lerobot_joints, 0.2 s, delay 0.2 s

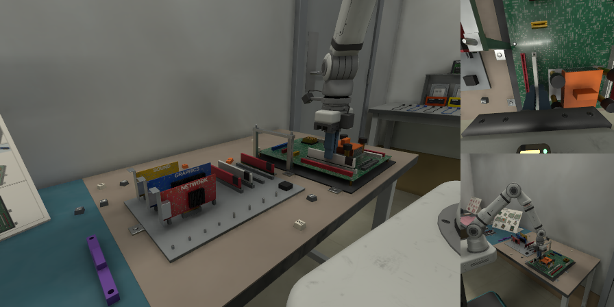R joints 35 39 114 0 28 -42, 454 -278 55, 0 0 -100, 12 -99 0, 6. Torso joints 514. Base. Camera 83 274 268, 81 -50 -32, -54 -84 -3
{"j1.pos": 35.2, "j2.pos": 38.7, "j3.pos": 113.8, "j4.pos": 0.0, "j5.pos": 27.7, "j6.pos": -42.2, "grip.pos": 5, "t1.pos": 514.4, "forward.pos": 0.0, "left.pos": 0.0, "turn_left.pos": 0.0}

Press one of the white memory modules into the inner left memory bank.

{"j1.pos": 35.2, "j2.pos": 40.2, "j3.pos": 113.3, "j4.pos": 0.0, "j5.pos": 26.9, "j6.pos": -42.3, "grip.pos": 0, "t1.pos": 512.8, "forward.pos": 0.2, "left.pos": 0.0, "turn_left.pos": 0.0}
